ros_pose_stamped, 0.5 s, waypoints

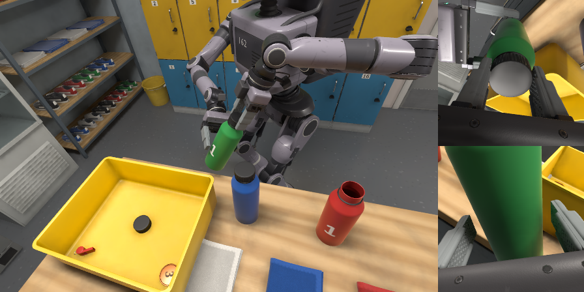R 441 293 115, 35 89 -29, 88 -21 42, 94. L 395 332 232, 37 -23 -90, 28 95 -13, 48. Camera 643 783 645, -26 -66 -71, -88 46 -11
right_pose: {position: {x: 0.4414, y: 0.2930, z: 0.1152}, orientation: {x: -0.545, y: -0.588, z: -0.556, w: 0.217}}
right_gripper: {position: 0.0940}
left_pose: {position: {x: 0.3952, y: 0.3319, z: 0.2319}, orientation: {x: 0.127, y: 0.966, z: -0.093, w: 0.205}}
left_gripper: {position: 0.0480}

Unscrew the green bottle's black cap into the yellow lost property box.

right_pose: {position: {x: 0.4529, y: 0.3193, z: 0.1078}, orientation: {x: -0.546, y: -0.588, z: -0.556, w: 0.217}}
left_pose: {position: {x: 0.3952, y: 0.3322, z: 0.2324}, orientation: {x: 0.126, y: 0.966, z: -0.094, w: 0.205}}
left_gripper: {position: 0.0380}
